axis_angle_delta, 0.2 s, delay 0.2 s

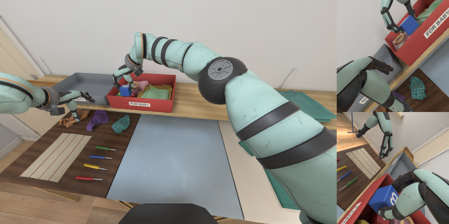R 539 195 433, 7 8 -99, 12 99 9, 35, tips 13 12 105, 18 59 105, 4 60 105. L 434 328 402, 18 -2 -98, -98 11 -18, 81, tips 13 11 103, 18 -87 105, 4 -89 105. Base. Head 0 40. Camera 105 3 698, 73 0 -68, 0 -100 0

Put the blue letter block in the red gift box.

right position: 0.3 -0.1 -0.2; rotation: -0.37 -0.93 0.00 3.2; gripper: 2.0; thumb: 0.2 2.1 -0.4; index: -0.1 -1.3 -0.3; middle: -0.1 -0.8 -0.2
left position: 0.0 0.0 0.0; thumb: 0.0 0.0 0.0; index: 0.0 -0.1 -0.1; middle: 0.0 0.0 0.1
base: 0.0 0.0 0.0
head: 0.1 -0.1
